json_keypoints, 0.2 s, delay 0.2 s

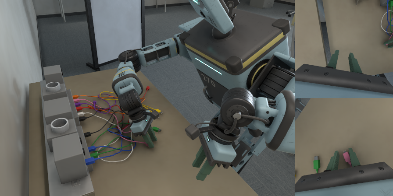R 432 36 21, -33 30 -90, 68 73 0, 31. L 446 353 196, 27 -11 -96, -34 -94 1, 32. Base. Camera 739 675 680, -34 -77 -53, -91 41 0
{"right": {"points": [471.2, -0.1, 129.0, 414.8, 17.5, 21.5, 449.3, 54.6, 21.5]}, "left": {"points": [413.3, 366.1, 311.1, 437.1, 328.5, 196.7, 454.8, 377.1, 196.1]}, "base": [0.0, 0.0, 0.000]}

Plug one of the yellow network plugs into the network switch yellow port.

{"right": {"points": [460.2, -18.7, 164.7, 404.7, 2.2, 57.2, 442.2, 37.7, 57.2]}, "left": {"points": [413.1, 366.0, 311.0, 437.0, 328.5, 196.6, 454.7, 377.1, 196.0]}, "base": [0.1, 0.0, 0.000]}
